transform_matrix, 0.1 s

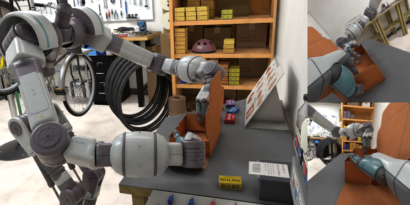R 670 -115 0, -47 41 -79, 21 91 35, 17, tips 89 108 106, 41 141 146, 8 150 154. L 701 120 55, 0 -21 -98, 1 98 -21, 5, tips 22 -40 152, 24 -77 154, 9 -54 85. Base. Camera 993 -1142 591, -36 87 -32, 93 37 -6
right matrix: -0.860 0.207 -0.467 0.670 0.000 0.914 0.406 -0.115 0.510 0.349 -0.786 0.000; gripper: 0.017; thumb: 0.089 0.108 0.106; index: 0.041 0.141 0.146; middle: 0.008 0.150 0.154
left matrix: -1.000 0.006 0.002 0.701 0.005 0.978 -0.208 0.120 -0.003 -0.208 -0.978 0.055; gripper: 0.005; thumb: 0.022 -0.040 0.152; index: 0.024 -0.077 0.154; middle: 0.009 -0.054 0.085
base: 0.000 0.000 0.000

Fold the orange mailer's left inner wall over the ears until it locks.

right matrix: -0.838 0.221 -0.498 0.667 0.002 0.915 0.404 -0.115 0.545 0.338 -0.767 -0.015; gripper: 0.019; thumb: 0.088 0.106 0.109; index: 0.042 0.141 0.145; middle: 0.007 0.151 0.153
left matrix: -1.000 0.005 -0.006 0.702 0.006 0.978 -0.207 0.121 0.005 -0.207 -0.978 0.053; gripper: 0.000; thumb: 0.022 -0.045 0.151; index: 0.024 -0.072 0.153; middle: 0.009 -0.055 0.085
